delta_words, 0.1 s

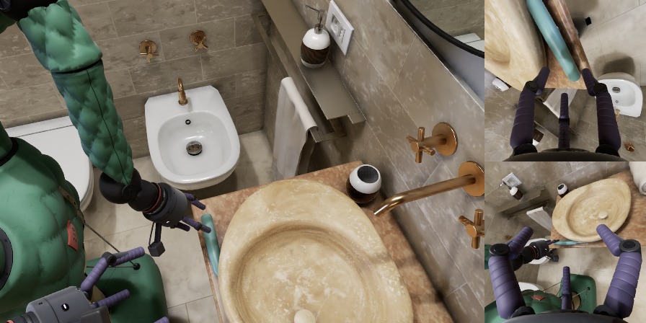R -139 558 169, 69 48 54, 63 -3 -78, 102. L -106 823 406, 50 86 11, -83 51 -23, 58. Camera 893, 0 82 57, 100 0 0

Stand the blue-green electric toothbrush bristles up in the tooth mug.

R right 0 tipaway 0 L right 13 down 23 away 1 tipaway 0
